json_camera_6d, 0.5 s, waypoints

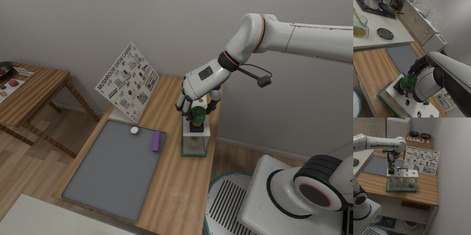R 80 -17 582, 4 57 82, -97 21 -10, 48, tips 21 31 176, 34 100 178, 8 100 178, -14 61 80, -31 59 72. Base. Camera 791, -4 -57 -82
{"arm": {"position": [0.080, -0.017, 0.582], "rotation": [0.230, 0.794, -0.562, -0.973, 0.210, -0.101], "gripper": 0.048, "thumb": [0.021, 0.031, 0.176], "index": [0.034, 0.100, 0.178], "middle": [0.008, 0.100, 0.178], "ring": [-0.014, 0.061, 0.080], "little": [-0.031, 0.059, 0.072]}, "base": [0.000, 0.000, 0.000]}

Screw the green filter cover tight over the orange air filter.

{"arm": {"position": [0.081, -0.004, 0.600], "rotation": [0.230, 0.796, -0.560, -0.972, 0.214, -0.094], "gripper": 0.033, "thumb": [0.022, 0.049, 0.173], "index": [0.033, 0.090, 0.176], "middle": [0.008, 0.092, 0.175], "ring": [-0.015, 0.061, 0.080], "little": [-0.031, 0.059, 0.072]}, "base": [0.000, 0.000, 0.000]}
